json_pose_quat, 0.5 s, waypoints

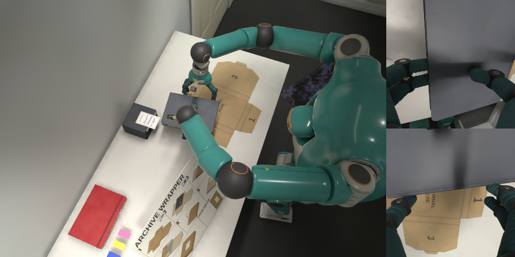R 540 -101 157, -2 11 -99, 100 -8 -3, 99, tips 0 -59 145, 12 58 147, -12 58 146. L 541 27 148, 4 -38 -93, 1 -93 38, 50, tips 0 34 131, 12 -33 131, -12 -33 131. Base. Camera 383 562 1239, 12 -42 -90, -97 -24 -2
{"right": {"position": [0.540, -0.101, 0.157], "rotation": [0.047, -0.735, -0.676, -0.032], "gripper": 0.099, "thumb": [0.000, -0.059, 0.145], "index": [0.012, 0.058, 0.147], "middle": [-0.012, 0.058, 0.146]}, "left": {"position": [0.541, 0.027, 0.148], "rotation": [0.191, 0.981, 0.009, 0.020], "gripper": 0.050, "thumb": [0.000, 0.034, 0.131], "index": [0.012, -0.033, 0.131], "middle": [-0.012, -0.033, 0.131]}, "base": [0.000, 0.000, 0.000]}

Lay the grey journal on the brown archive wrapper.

{"right": {"position": [0.540, -0.087, 0.159], "rotation": [0.053, -0.734, -0.675, -0.045], "gripper": 0.084, "thumb": [0.000, -0.057, 0.146], "index": [0.012, 0.053, 0.147], "middle": [-0.012, 0.057, 0.147]}, "left": {"position": [0.539, 0.011, 0.153], "rotation": [0.204, 0.979, 0.009, 0.022], "gripper": 0.034, "index": [0.012, -0.022, 0.129], "middle": [-0.012, -0.008, 0.122]}, "base": [-0.009, -0.022, 0.016]}
